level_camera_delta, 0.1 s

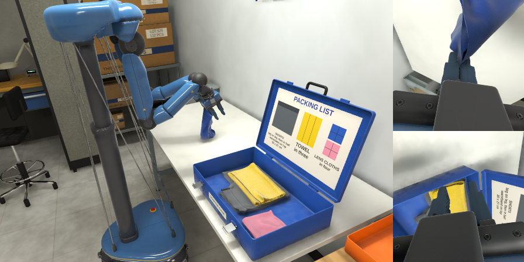R 82 543 1311, 41 90 17, 83 -44 34, 32. L 5 606 1657, 20 88 43, -88 36 -32, 6. Base. Camera 850, -3 43 90, 100 7 0

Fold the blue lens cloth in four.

R499503497500500501500 L495519480495496501498 B500500500
